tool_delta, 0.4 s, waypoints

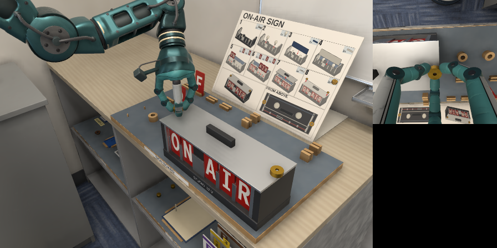R -45 403 659, 0 100 0, -11 0 99, 19, tips 0 -18 152, 15 9 152, -16 9 152. Base. Camera 555, -3 57 82, 100 6 0

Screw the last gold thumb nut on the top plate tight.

R499500500499500485498t500499500i501500500m499500500 B500500500
